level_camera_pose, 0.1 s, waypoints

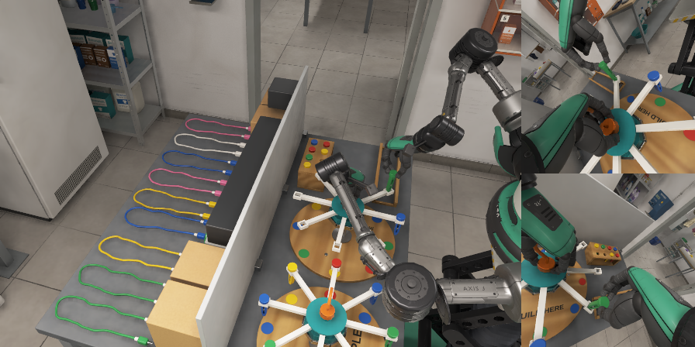R 371 813 874, 2 100 -2, -56 3 83, 15, tips 15 28 124, 24 58 125, 8 58 125, -10 43 56, -22 42 51. L 242 866 809, 0 100 1, -64 1 -77, 23, tips 17 -25 124, 23 -64 125, 3 -63 125, -12 -59 122, -28 -62 109. Base. Camera 1023, 0 68 73, 100 1 0
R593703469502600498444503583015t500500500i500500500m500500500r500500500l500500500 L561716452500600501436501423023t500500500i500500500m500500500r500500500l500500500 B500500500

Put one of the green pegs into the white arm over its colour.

R592703469502600498445503583001t502525492i497488495m498487494r500499501l501498501 L561720452501600501437501423009t502461483i498521492m501509497r500499500
